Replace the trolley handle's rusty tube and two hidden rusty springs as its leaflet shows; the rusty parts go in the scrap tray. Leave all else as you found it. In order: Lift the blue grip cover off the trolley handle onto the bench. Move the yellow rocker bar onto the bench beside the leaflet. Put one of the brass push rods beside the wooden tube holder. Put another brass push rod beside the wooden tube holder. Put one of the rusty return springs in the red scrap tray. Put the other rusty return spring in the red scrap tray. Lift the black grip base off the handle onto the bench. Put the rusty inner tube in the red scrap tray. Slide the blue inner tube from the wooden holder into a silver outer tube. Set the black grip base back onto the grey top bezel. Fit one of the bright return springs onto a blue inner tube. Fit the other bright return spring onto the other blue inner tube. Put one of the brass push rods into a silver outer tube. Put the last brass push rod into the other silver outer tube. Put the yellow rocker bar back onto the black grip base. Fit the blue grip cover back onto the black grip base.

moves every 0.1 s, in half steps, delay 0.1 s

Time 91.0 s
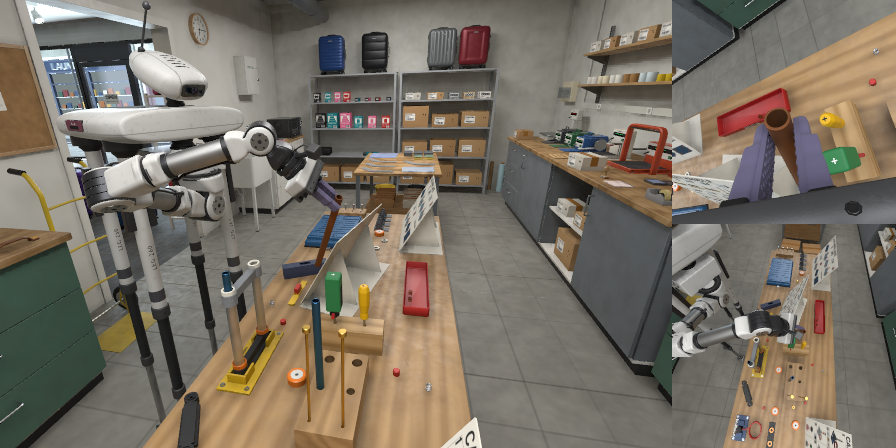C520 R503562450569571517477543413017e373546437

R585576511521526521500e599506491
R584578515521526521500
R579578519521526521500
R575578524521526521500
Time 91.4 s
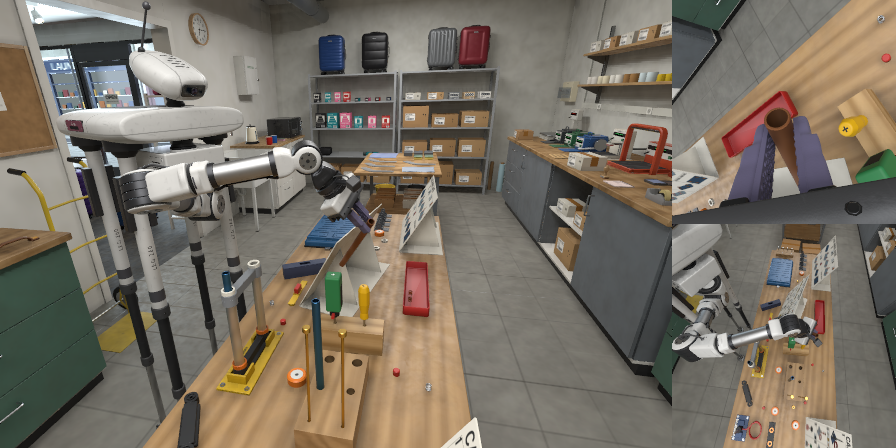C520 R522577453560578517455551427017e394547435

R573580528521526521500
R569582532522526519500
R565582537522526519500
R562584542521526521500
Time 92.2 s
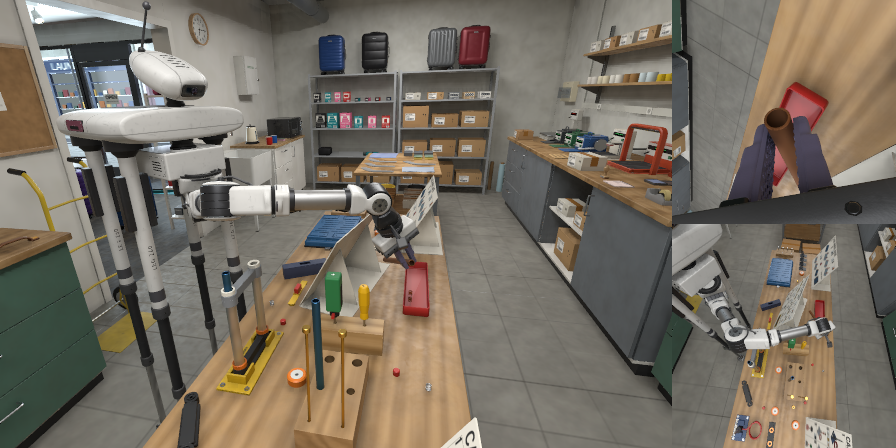C520 R550611469543587525419549469017e433556442

R541584563521524521500
R537584568522526519500
R531578565521524516500
R518548542513514510500
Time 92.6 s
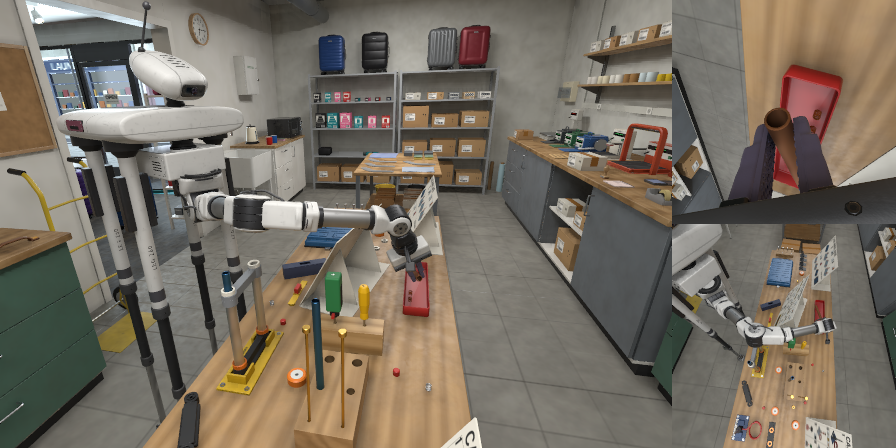C520 R559629483535588533408539493017e448566450

R507516514
hold
hold
R510532531509510509500
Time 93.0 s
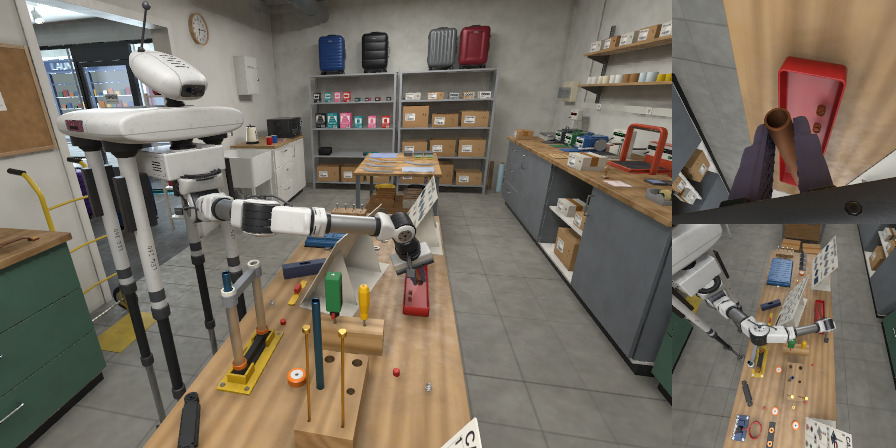C520 R561633486534588534407536498017e452570453

R519564564519520516500
R517576576520522518500
R512562565516518514500
R506542549511512510500
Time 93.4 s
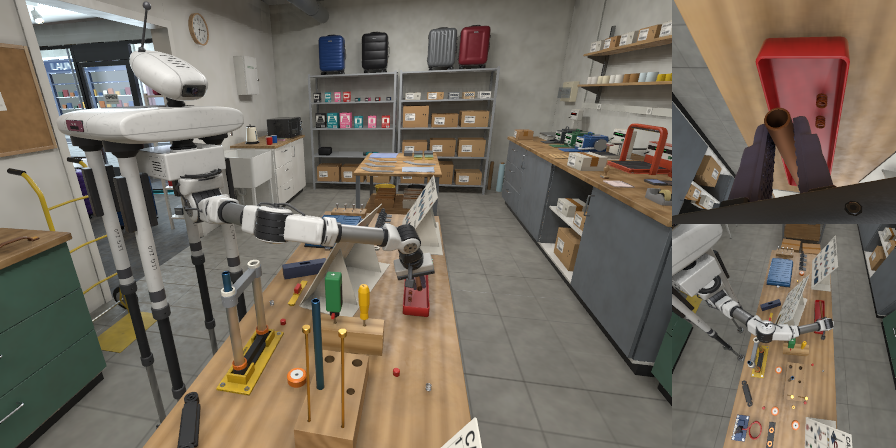C520 R564646498529587541404525514017e458576458

R501526531508508506500
R500512515
R499504506
hold
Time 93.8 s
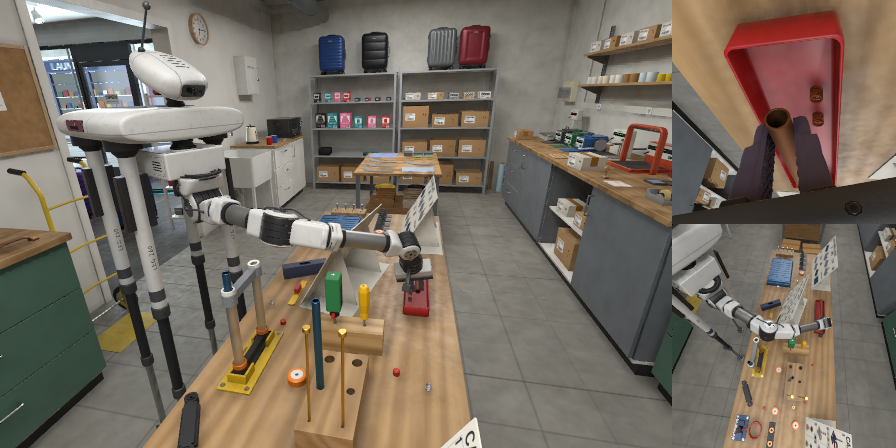C520 R564651504528586543404521520017e461581462

hold
Re502492501
Re507474508
Re509460513
Re511452518
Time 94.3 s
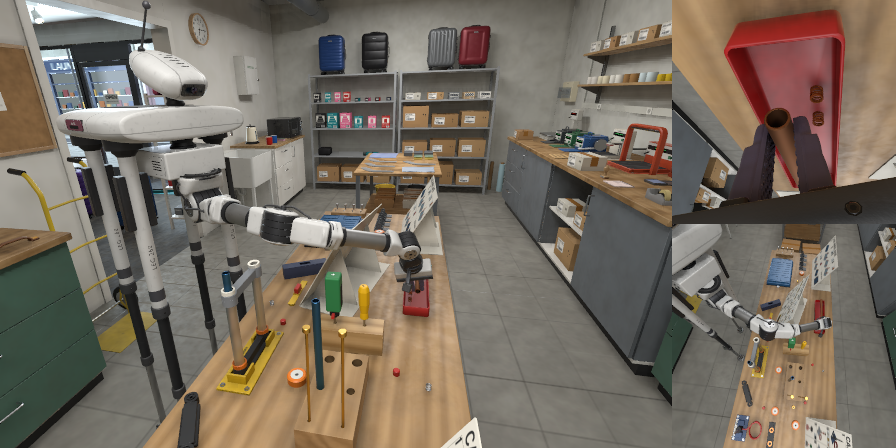C520 R564651504528586544404521520017e462578462

Re509456519
R501496498e511458523
R499498497e513466524
Re510468522
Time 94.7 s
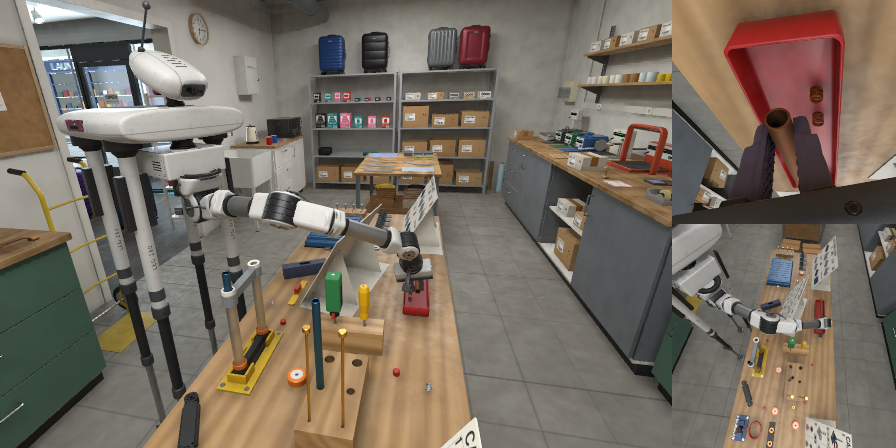C520 R564651504528586544404521520017e464569467

hold
hold
hold
R502528501e501530494
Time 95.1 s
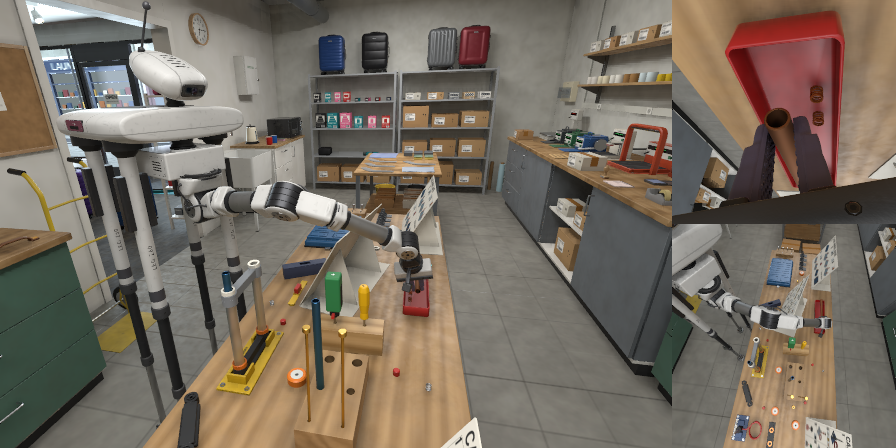C520 R564651504528586543404521520017e466565470

R502554501e504548495
R502562501502502501500e506548501
R501552498
R497538501
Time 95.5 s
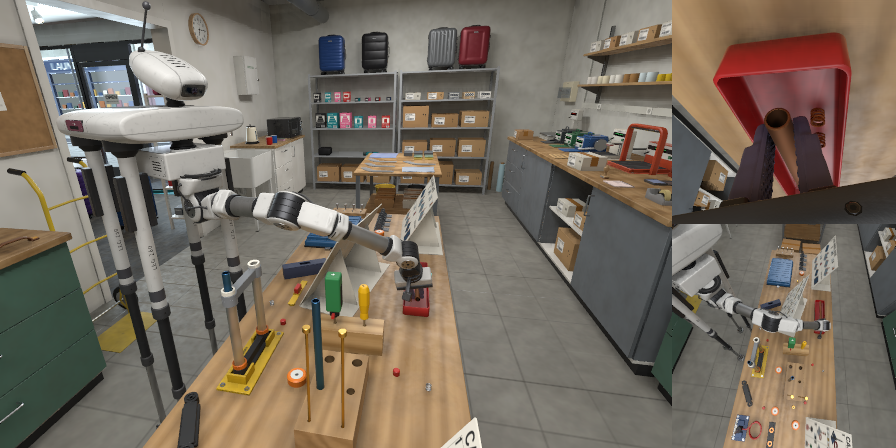C520 R565660504528586544404521520017e467572469

R499524502
R500512500
hold
hold
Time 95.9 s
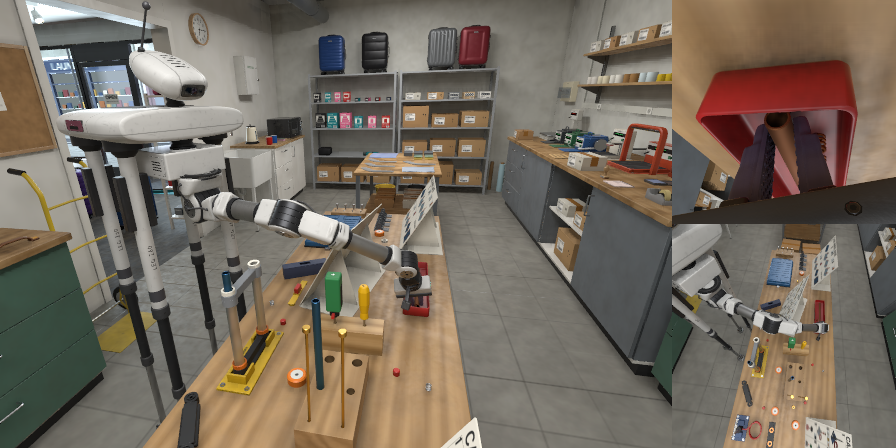C520 R565666504528585545404521521017e467577470

R500502500497500501514
R500502500497500501507
hold
hold
R500500500
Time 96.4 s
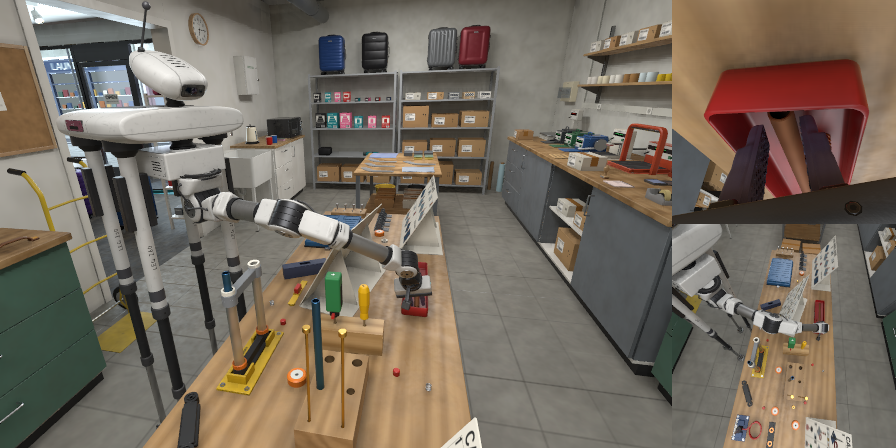C520 R565665504528585544404521521031e467577470

R500480500
R500454500
R500426500
R500410500
